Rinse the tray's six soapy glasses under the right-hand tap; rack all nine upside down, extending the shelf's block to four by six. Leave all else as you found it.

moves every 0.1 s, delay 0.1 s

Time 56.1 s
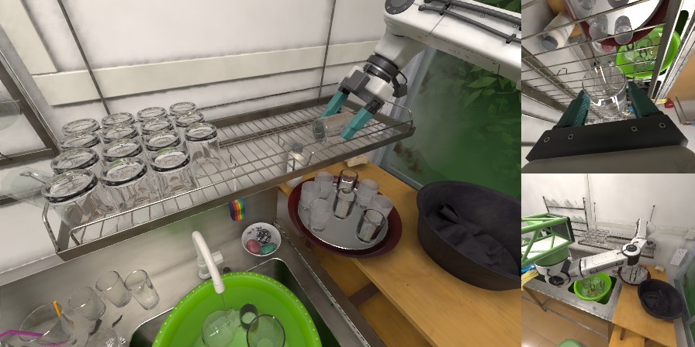C538 R543563374450586492538514409071e596524297 E485538

hold
R500501499502501494500
R500501499503501488500
R499500499503502484500
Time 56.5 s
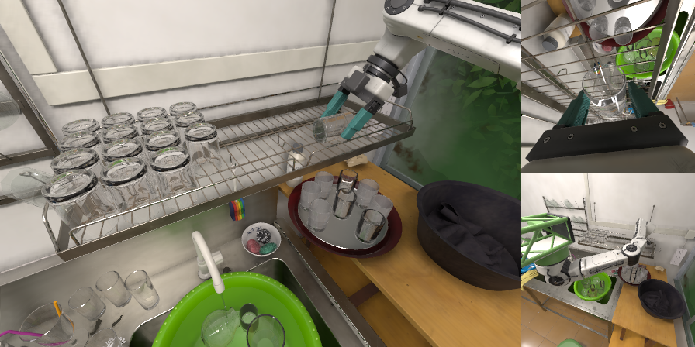C538 R543564374453588493538513409071e596523296 E485538

R498501500504502482500
R499501500505502481500e490482502
R499500499505502481500
R499500499505502481500
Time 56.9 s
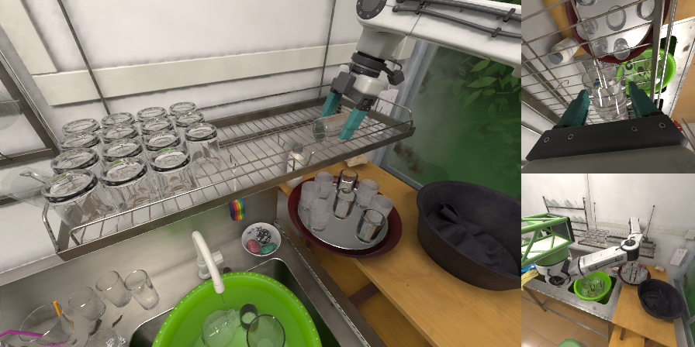C538 R543564374476597500539509408071e593517297 E485538

R499500499505501481500e485483502
R499500499505501481500
R499500499505501481500
R500500499505501481500
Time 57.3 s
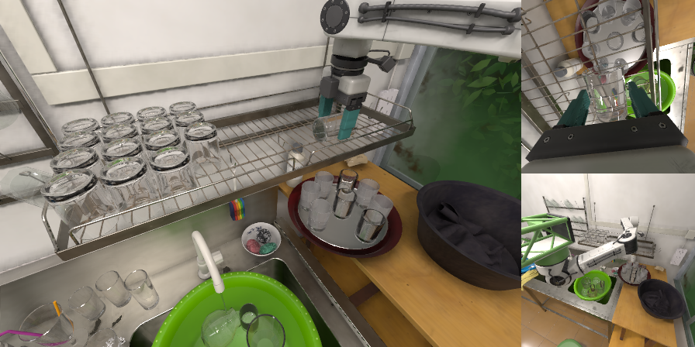C538 R542564373504600507539505408071e587509297 E485538

R500499500506500481500
R500499500507500481500e482490503
R500499499507500481500
R499499499506500481500
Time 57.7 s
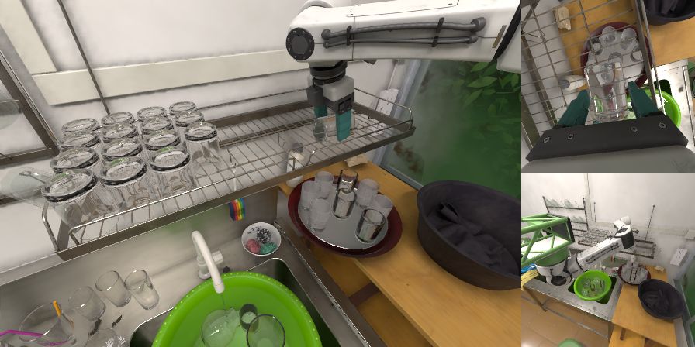C538 R542564373531594516539502408071e580506299 E485538

R499499499506501481500
R499498500507501481500
R500497500507500482500e479497503
R500498499506500485500
